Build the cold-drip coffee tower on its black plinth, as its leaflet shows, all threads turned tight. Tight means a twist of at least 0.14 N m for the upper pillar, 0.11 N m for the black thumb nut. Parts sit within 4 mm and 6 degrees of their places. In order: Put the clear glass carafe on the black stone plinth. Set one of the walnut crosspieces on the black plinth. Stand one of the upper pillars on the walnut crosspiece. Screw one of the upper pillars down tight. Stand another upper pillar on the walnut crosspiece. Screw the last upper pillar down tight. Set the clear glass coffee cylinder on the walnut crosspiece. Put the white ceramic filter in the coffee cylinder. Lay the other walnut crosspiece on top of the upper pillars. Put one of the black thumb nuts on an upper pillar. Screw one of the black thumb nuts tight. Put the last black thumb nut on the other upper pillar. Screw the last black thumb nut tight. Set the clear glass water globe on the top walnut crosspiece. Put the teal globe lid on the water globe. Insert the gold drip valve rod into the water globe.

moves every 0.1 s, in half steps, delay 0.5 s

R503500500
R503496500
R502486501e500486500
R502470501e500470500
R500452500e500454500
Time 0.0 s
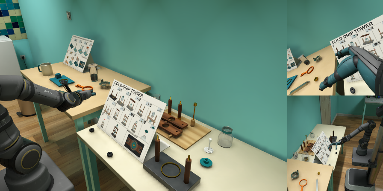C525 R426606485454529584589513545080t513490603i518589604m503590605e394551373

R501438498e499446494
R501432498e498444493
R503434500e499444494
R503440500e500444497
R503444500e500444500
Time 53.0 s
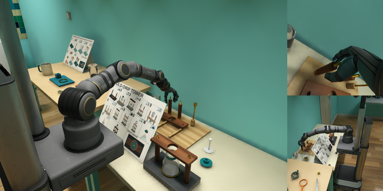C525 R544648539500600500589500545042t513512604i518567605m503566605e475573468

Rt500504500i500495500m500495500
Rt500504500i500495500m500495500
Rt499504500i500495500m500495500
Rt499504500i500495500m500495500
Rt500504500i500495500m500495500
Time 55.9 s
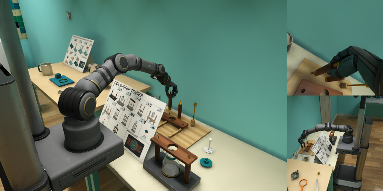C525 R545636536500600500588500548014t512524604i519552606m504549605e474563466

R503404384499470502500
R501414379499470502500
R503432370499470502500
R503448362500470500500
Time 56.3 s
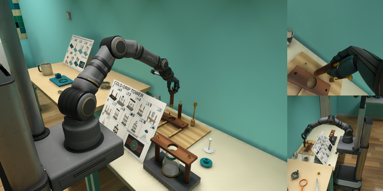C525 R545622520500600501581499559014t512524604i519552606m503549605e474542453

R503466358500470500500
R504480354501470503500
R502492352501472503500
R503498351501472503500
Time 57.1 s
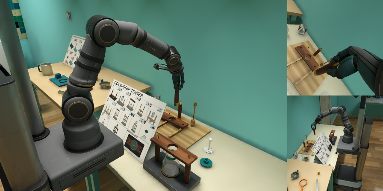C525 R545600482501600501558499581014t512524604i519552606m503549605e471522419

R502500352500472500500
R502500352500472500500
R502500352499472502500
R504500354499472502500
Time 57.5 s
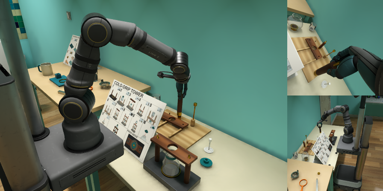C525 R545599455500600501543499590014t512524604i519552606m503549605e468520411

R503504355499472502500
R501508364500472500500
R499524396500478500500
R499536432500484500500t504515496i498486495
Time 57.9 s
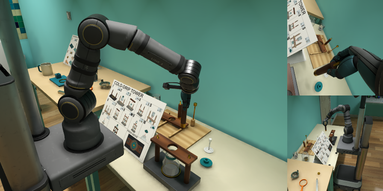C525 R545599431500600502528499596014t512524604i519552606m503549605e470521405

R499534468
R501520488
hold
hold
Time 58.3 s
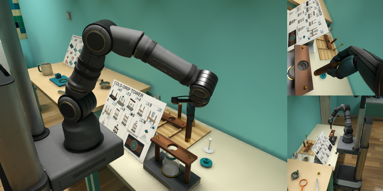C525 R546600408499600502513499599014t512524604i519552606m503549605e476524398

Rt501516495m500499499
hold
R502498501500498500500
hold
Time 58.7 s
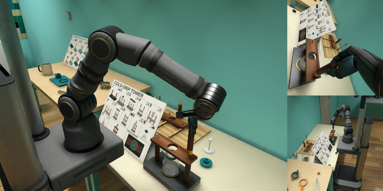C525 R546605399499600502505498600014t514523605i517552606m503548605e480527394

R502500504498498503500
R504504505
R504508505497500505500
R503510502
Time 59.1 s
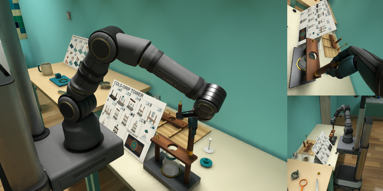C525 R546605399499600502506498600014t514523605i517552606m503549605e480527394

R502512501
R500514500500500500500
R499512502
R499510502
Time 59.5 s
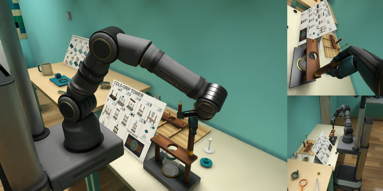C525 R546605399498600501505499600014t513524605i517552606m503549604e480528394

R501508503
R502498501t501515496m500499500
hold
hold
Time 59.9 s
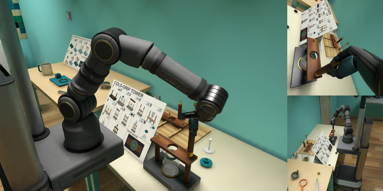C525 R546607399497600500505500600014t513524605i517552606m503549604e481529394

R500500500
hold
hold
R501496503
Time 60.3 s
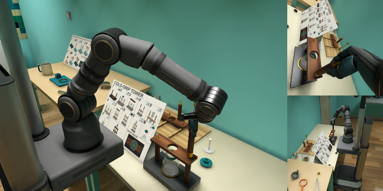C525 R546608399497600500505500600014t513524604i517552606m503549604e482529394

R501492503
hold
R500494500
hold
hold
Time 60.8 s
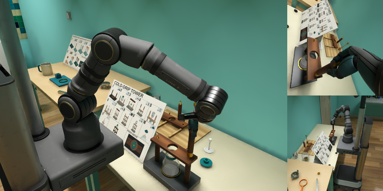C525 R546608399497600500505500600014t512524605i517552606m503549605e482529394

hold
hold
hold
R501500503
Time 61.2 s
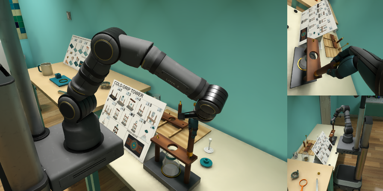C525 R546607400497600500505500600014t512524605i517552606m503549605e481528394

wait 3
R499498502
R499500502
R499502502
R500506500
R500506500
R500506500
R500506500
R502508501
R502508501
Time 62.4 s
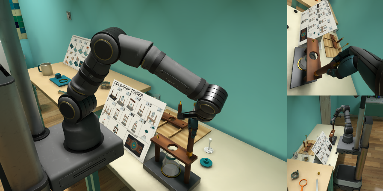C525 R546607400497600500505500600014t512524605i517552606m503549605e481528394

R501508503t501515495i500485494
R501508503
hold
R502498501
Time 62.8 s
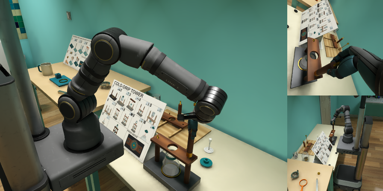C525 R546608400497600500505500600014t512524605i517552606m503549605e481529394

hold
R502498501
hold
hold
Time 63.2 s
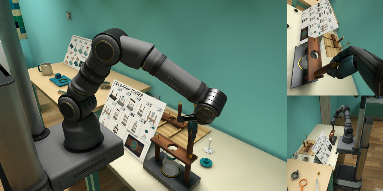C525 R546609399497600500505500600014t512523605i518551605m503549605e482529394

hold
R502498501500548500500
R503498502502598501500
R502498501502638501500
R503500499502652501500t504516495i498487495
R501500498500656500500
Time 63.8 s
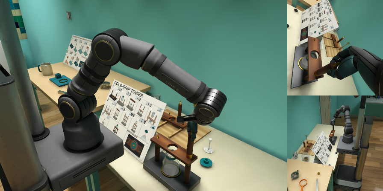C525 R546609399497600500505500600014t512523604i519551605m503549605e482529394

R501500498500652500500
R498498499500624500500t506517496i499489496m500500501
R500498500501590498500
R500500500501564498500
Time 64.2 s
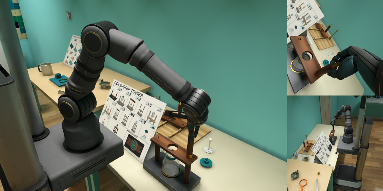C525 R546609399497600502543500590014t510522604i519550605m503549605e475524397

R501500503500552500500
R501500503500548500500t507516496i498487495m501498499
R501500503500546500500
R501500503500546500500
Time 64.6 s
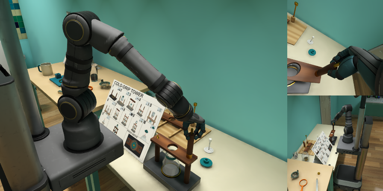C525 R546609399499600503597500522014t510523604i518550605m503549605e461518405

R501500503500548500500
R501500503500550500500
R501500503500552500500
R501500503498552499500
